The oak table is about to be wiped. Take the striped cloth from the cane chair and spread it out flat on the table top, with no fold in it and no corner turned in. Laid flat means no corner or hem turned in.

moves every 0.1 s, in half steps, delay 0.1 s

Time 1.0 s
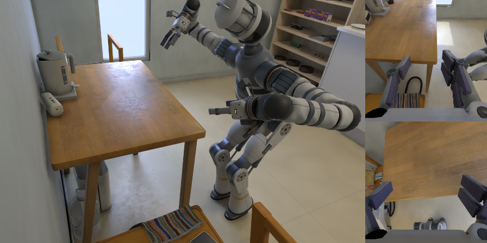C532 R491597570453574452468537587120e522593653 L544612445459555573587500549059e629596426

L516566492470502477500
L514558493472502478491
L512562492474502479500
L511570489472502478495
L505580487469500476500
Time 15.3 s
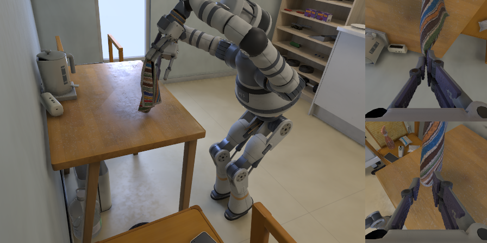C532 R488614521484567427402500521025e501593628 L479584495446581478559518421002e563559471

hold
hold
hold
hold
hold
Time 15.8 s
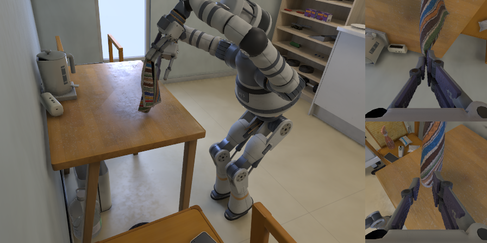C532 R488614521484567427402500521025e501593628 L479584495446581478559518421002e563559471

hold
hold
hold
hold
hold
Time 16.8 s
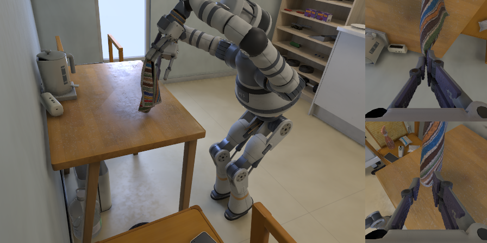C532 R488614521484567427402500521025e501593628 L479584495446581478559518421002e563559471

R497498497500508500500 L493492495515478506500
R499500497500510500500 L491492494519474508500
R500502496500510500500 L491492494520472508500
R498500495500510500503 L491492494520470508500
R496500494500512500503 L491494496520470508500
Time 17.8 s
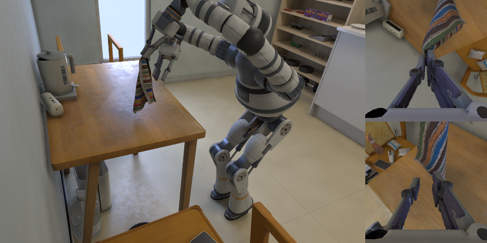C532 R487614519470567432408500540029e500590624 L475581492446582480583547469002e561559474

R496498494500514500500 L491500496519470508500
R496498494500514500500 L491500494520470508500
R496500494499514502500 L491500494520472508500
R498500495499514502500 L491500494521472506500
R498500495500514500500 L490500494521470506500
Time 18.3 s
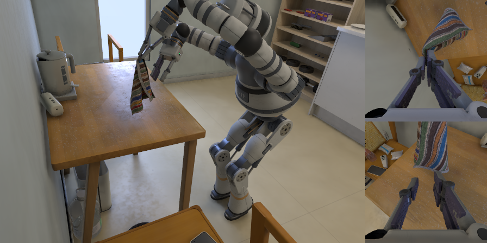C532 R486614517462566436414500551030e499588620 L473581491445581480583556501002e560561475

R496500494500514500503 L489500495520470508500
R496500494500514500500 L491500496520470508500
R496500494500514500504 L491502494521470506500
R496500494500514500500 L491504494521470506500
R496500494500514500500 L491506494520470508500
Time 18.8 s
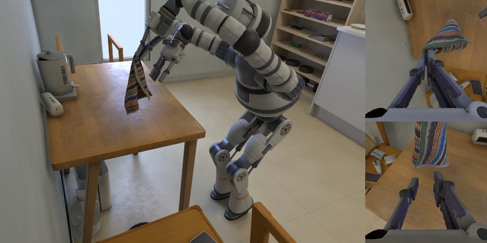C532 R485614516454567441421500562034e498585614 L470582490446582481575557533002e559561477

R498500495502512501500 L491508496520470508500e493510495
R499500497502510501500 L491512494521472506500
R497500497500508500500 L490516494521470506500
R497500497500508500500 L490518494521472506500
R499500497500508500500 L493514497517478505500
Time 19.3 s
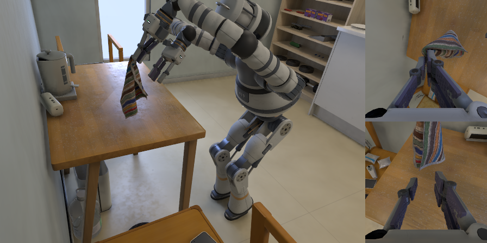C532 R484614515449567446428500569034e498583610 L468585488446582482558552562002e557564476

R499500497500508500500 L496510498514482503500
L498506499
hold
hold
hold
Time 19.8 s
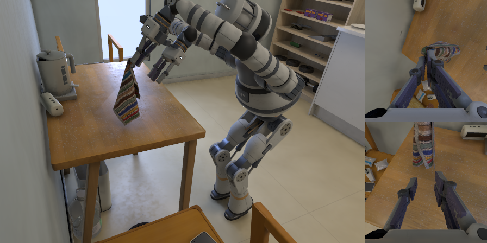C532 R484614514446567449431500572034e497583609 L467587488446582483550548572002e557564476

hold
hold
hold
hold
hold
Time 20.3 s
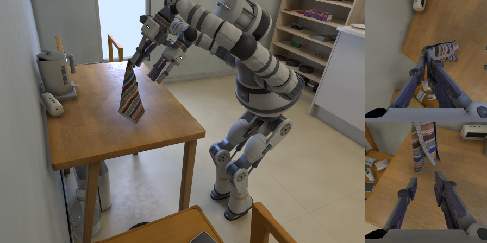C532 R484614514446567448431500572034e497583609 L467587488446582483550548571002e557564476

hold
hold
hold
hold
hold
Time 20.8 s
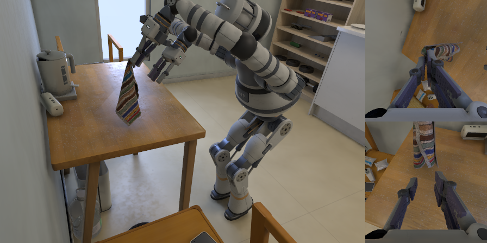C532 R484614514446567448431500572034e497583609 L467587488446582483550548571002e557564476

hold
hold
hold
hold
hold
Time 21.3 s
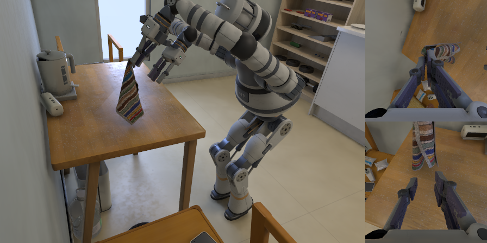C532 R484614514446567448431500572034e497583609 L467587488446582483550548571002e557564476

hold
hold
hold
hold
hold
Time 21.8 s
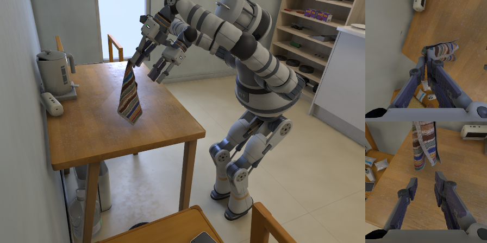C532 R484614514446567448431500572034e497583609 L467587488446582483550548571002e557564476

hold
hold
hold
hold
hold
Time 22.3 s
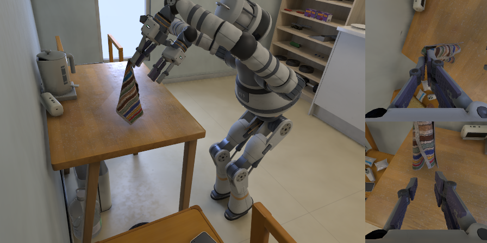C532 R484614514446567448431500572034e497583609 L467587488446582483550548571002e557564476

hold
hold
hold
hold
hold
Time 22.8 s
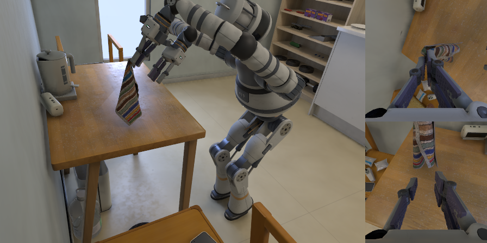C532 R484614514446567448431500572034e497583609 L467587488446582483550548571002e557564476

hold
hold
hold
hold
hold
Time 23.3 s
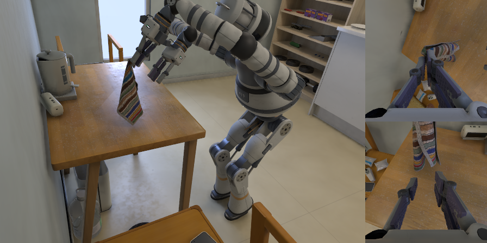C532 R484614514446567448431500572034e497583609 L467587488446582483550548571002e557564476

hold
hold
hold
hold
hold
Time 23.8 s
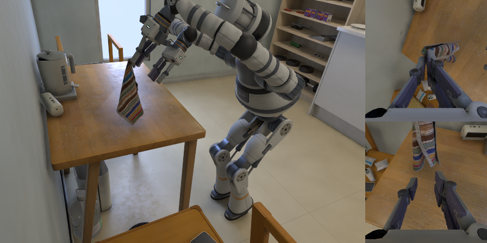C532 R484614514446567448431500572034e497583609 L467587488446582483550548571002e557564476

hold
hold
hold
hold
hold
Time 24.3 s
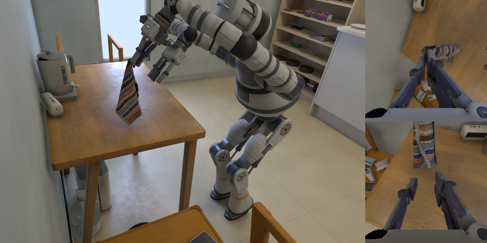C532 R484614514446567448431500572034e497583609 L467587488446582483550548571002e557564476

hold
R487504499500492500500
R474508500499482502500
R462514502499472502500
R455516503499464502500
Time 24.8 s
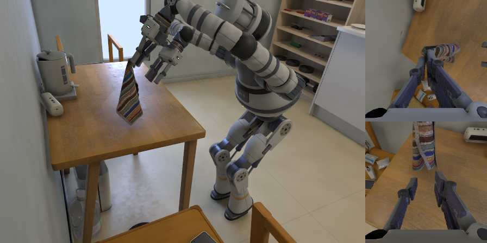C532 R479615514452567443423499564034e497586613 L467587488446582483550548571002e557564475

R451518504498462504500
R449518503498462504497e502540533
R449518503498462504500
R450518501498464504495
R453524494498466504500
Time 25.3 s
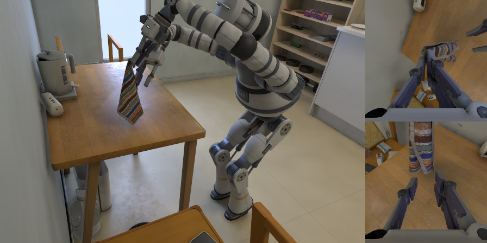C532 R466620514473565429406497534034e497595620 L467587488446582483550548571002e557564475

R459528483498470504500
R473528476498480504500
R485528472499490502500
R494524472499496502500
R497522475
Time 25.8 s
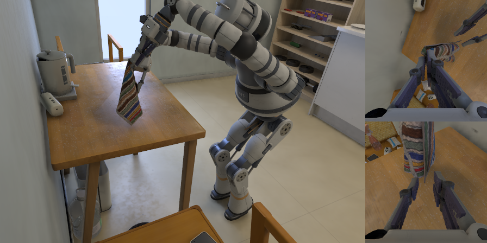C532 R460627508484564425402496518029e495600613 L467587488446582483550548571002e557564476

R500514485
R500506496500500500500
hold
hold
hold
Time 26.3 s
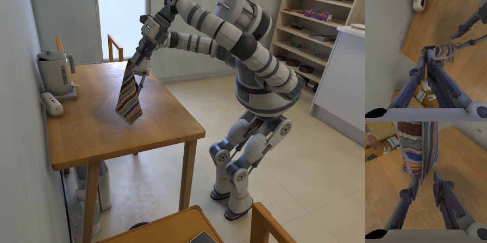C532 R460629507484564425402496518029e495601612 L467587488446582483550548571002e557564476

hold
hold
hold
hold
hold
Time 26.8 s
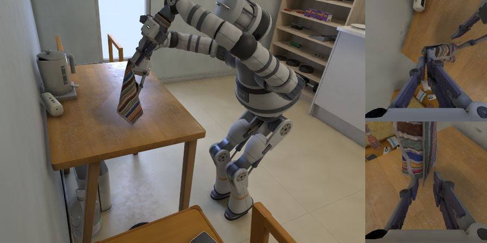C532 R460629507484564425402496518029e495601612 L467587488446582483550548571002e557564476

hold
hold
hold
hold
hold
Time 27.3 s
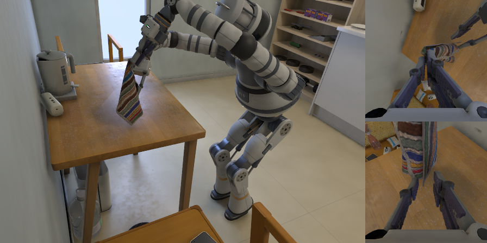C532 R460629507484564425402496518029e495601612 L467587488446582483550548571002e557564476

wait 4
R497504501500500500497
R496510500500500500493
R495514496
R496512490500500500471
R497508490
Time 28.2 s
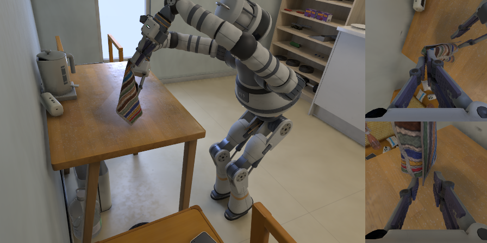C532 R459631506484564425402496518029e494602611 L467587488446582483550548571002e557564476

hold
hold
R500500500
hold
hold
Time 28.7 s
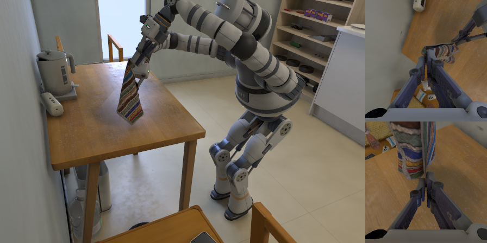C532 R459632505484564425402496518001e494602610 L467587488446582483551548571002e557564476

hold
hold
hold
hold
hold
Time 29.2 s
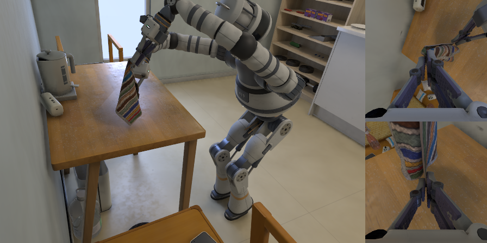C532 R459632505484564425402496518001e494602610 L467587488446582483550548571002e557564476

hold
hold
hold
hold
hold
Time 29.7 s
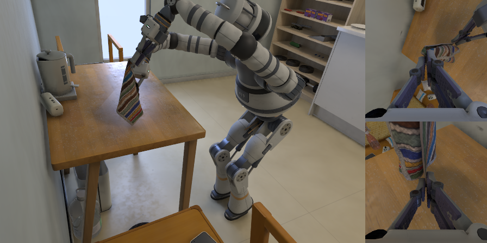C532 R459632505484564425402496518001e494602610 L467587488446582483550548571002e557564476

hold
hold
R490490504502498505500 L493500495498502504500
R477480508507496514500 L487502490496504505500
R464470513511494522500 L479502483491508505500
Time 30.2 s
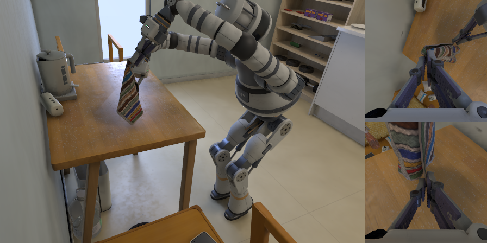C532 R457630506482565426402491516001e494601610 L466587487444581482551550570002e557565475

R455464516514492529500 L472502478488512508500
R449458518515490532500 L469502475487512510500
R448456517517492533500 L469502475488512513500
R448454517517492533500 L469504476488514513500
R449452514516492535500 L469506476487514512500
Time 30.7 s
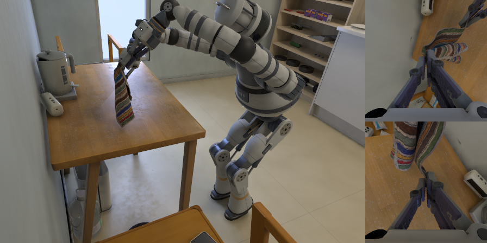C532 R444619510470568433407464505001e494594606 L458588481436574481553561558002e556567473

R450452512514492534500 L469506475487514510500
R451452508516492535500 L469506475487514510500e493520486
R455452505517490533500 L468508474487512512500
R454450501517490533500 L468510474487512512500
R456448502514492534500 L469510476487514512500
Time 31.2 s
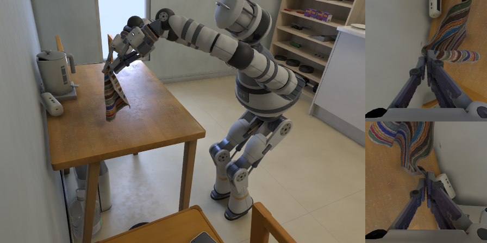C532 R431606512456566440422439490001e495587599 L450590474427566481554572544002e554572470

R458450498514492534500 L469512476487514512500
R460454497516492535500 L471520475487514510500
R466468499518490531500 L477528478489512506500
R487508505518490520500 L496552490494510500500
R511550511515492506500 L515570506499506493500e509524463
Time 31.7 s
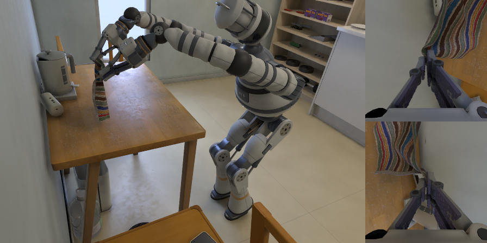C532 R423598512445562444441424473001e496584594 L444597469422560483554579531002e554577466

R531570519513494499500 L534578516501502487500
R547572523514494493500 L547574522505500483500
R558566528513494490500 L558568526508500480500
R563562530512492487500 L564562528509500478500
R565558531512492487500 L565558531509498478500
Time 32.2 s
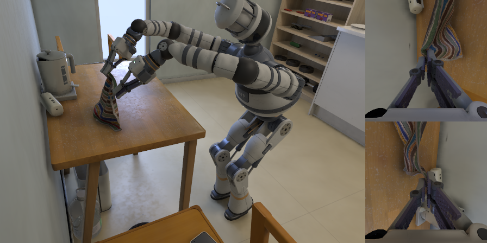C532 R435615519450570449440430462001e495588606 L456615474430570487563570533002e559579456

R567556532512494487500 L567556532509498478500
R567556532512494487500 L567554532509498478500e512506481
R567556532512494487500 L567552532510498476500e512510481
R563554530512494487500 L565550531512500475500
R561550529512496487500e506516528 L562548528512500475500
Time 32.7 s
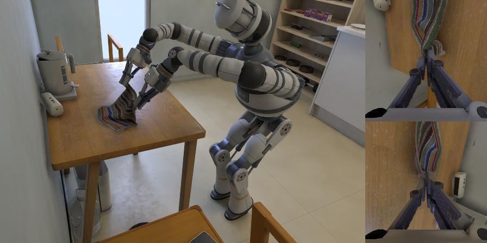C532 R451629527459579454437439453001e497591617 L473629483444582492574554539002e562580451

R561550529512496487500 L562546528515500474500
R558548528512496487500 L560542527516500472500
R555546529512498487500 L560538527518500471500
R553544528512498487500 L558536526519500469500
R550538525512498487500 L557532525522500468500e500522489
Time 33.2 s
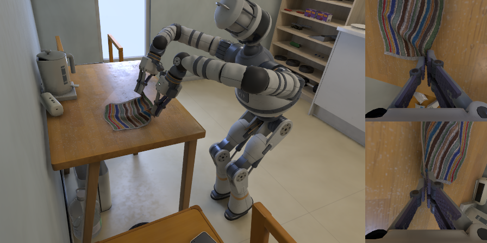C532 R466641535467586461433449446001e499594623 L488640490464593505584530545002e564583448

R543532522511498489500 L553528524521498470500e497524492
R532524517510500491500 L543520517520496473500e496524494
R523518514509500493500 L531516513516496476500
R513510505 L513514505511498485500
R507508503 L500518500504498491500
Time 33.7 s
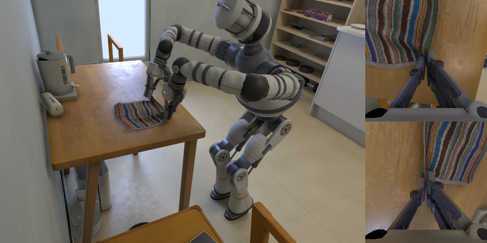C532 R474647539473590467431458442001e499595624 L498646494483597519587505550002e564588446

R504504502501500498500
L498504499500500500500
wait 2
L500500500
L500498500
R497490497497500501500 L496486498497500503500
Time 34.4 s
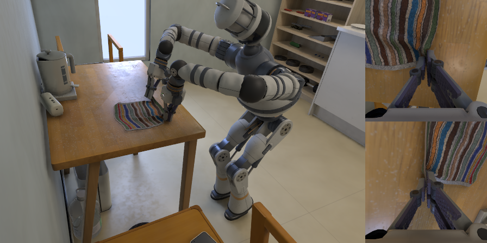C532 R474648539473591467430458442001e499595625 L497647493484597519586504550002e563589446

R490476494494500504500 L490472498494502509500
R477462488491500507500 L477460493489502515500
R466454482490502509500 L465456486485502522500
R459448479490502509500 L456456480482502527500
R455444477489502511500 L451454478481500531500e505480504
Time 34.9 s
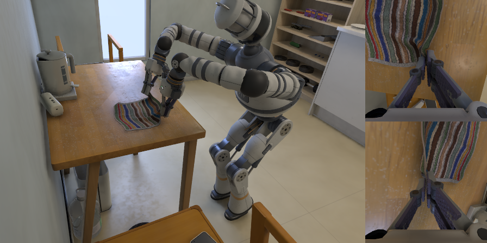C532 R469639536468587462432451445001e500592624 L492639491473596510586519548002e564582448

R453442477487502512500 L449452477481500531500
R453440477487504512500 L448450479480502533500
R453440477487504512500e496494488 L449450477480502533500
R452438474486506514500 L449448477481502531500
R452440476486506514500 L447446476481502531500
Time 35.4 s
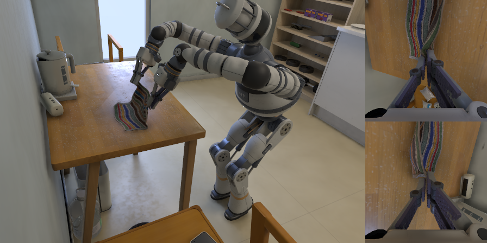C532 R457624530460579453436439453001e499589620 L479626485448585495577549541002e565577450

R453440477486508514500 L449446477482502529500
R457444478488506513500 L454450479485502526500
R461446480489506511500 L460454482489500521500
R466450484492504510500 L466460484493500517500e495498507
R471456486493504508500 L469464487495500513500e495500507
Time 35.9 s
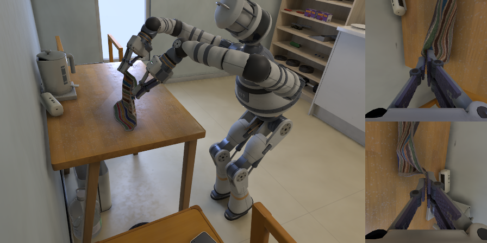C532 R446609524450569448440429463001e498585614 L467613480431571486565569532002e564574453

R479466489495502507500 L476472490496500509500e496502505
R482472491496502505500 L482478491
R491484496 L491490494498500504500
R496494498 L496496498
hold
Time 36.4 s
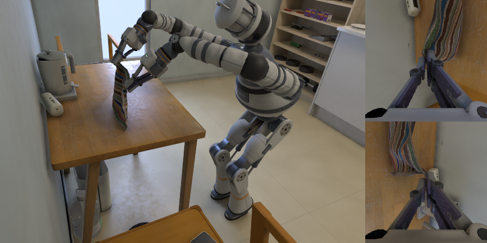C532 R441602521447566447442426466001e498584611 L462608478427567484561573531002e563574454

hold
hold
hold
hold
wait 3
R514506508 L515508506501500498500
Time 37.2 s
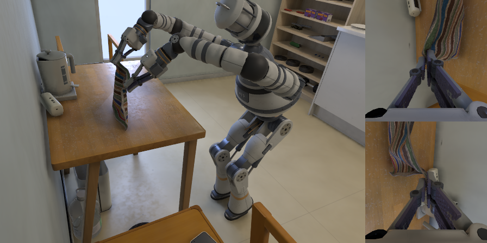C532 R441602521447566447442426466001e498584611 L462608478427567484561573531002e563574454

R531512515503500499500 L531516515502500496500
R549522522503498497500 L549526522503500493500
R562536528507496494500 L561536525503500488500
R566552529508494490500 L567546527504500484500
R564562528511494489500 L567552527508498481500e511508483
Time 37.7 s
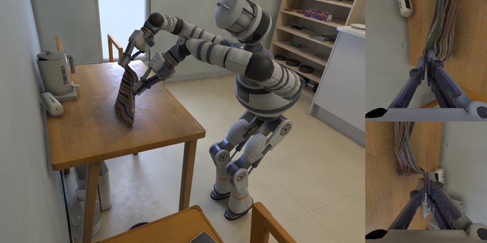C532 R452608526449569448441428463001e500585620 L473614483431571486564569532002e568572450

R563568526512494487500 L563556526510498480500
R563574526513494488500 L563560526510498480500
R558572526513494488500 L561558525511498479500e500536478
R555568525512494486500 L557554523512500477500e487574473
R554568522512496486500 L555552518514500476500e489580474
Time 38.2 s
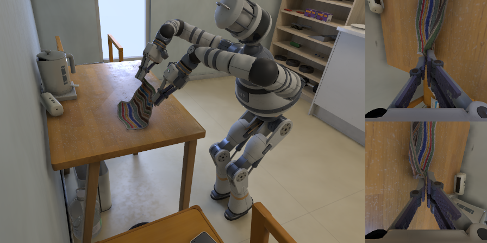C532 R468625533458577453437438454001e502590627 L489628490443582491574555539002e568581445

R554566522513496488500 L553550517517500474500e494562483
R552562521513496488500 L555548518519500469500e502540486
R546556519513498488500 L551544519522500468500e501526492
R542550519513498488500 L549540518523498466500e500524494
R538542518513498488500 L547534517523498466500e500524494
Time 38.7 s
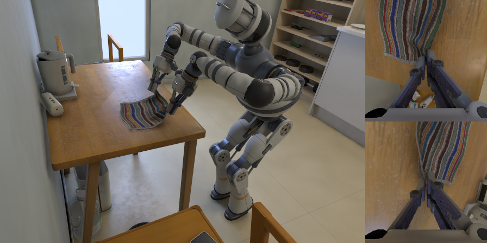C532 R481641539467586461433449446001e502593629 L503640494465593506584529545002e569592441

R531530515511498489500 L540526514521498470500e503522493
R521520511507500492500 L530520510517496474500e499518497
R514512508506500496500 L515518506511496483500
R509508506503500497500 L502518501
R504504502 L496512498
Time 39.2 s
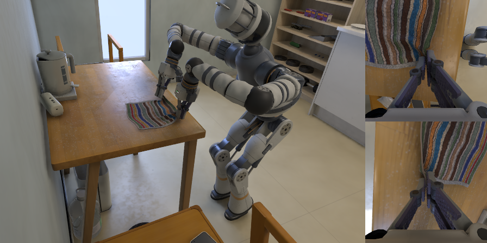C532 R487647542473590467430458442001e501594629 L511646497484597519586504550002e568596440

hold
hold
hold
R502500501500500500521 L501498498501500498540
R504498502 L501496498501500498540
R506498502 L501494498500500500540
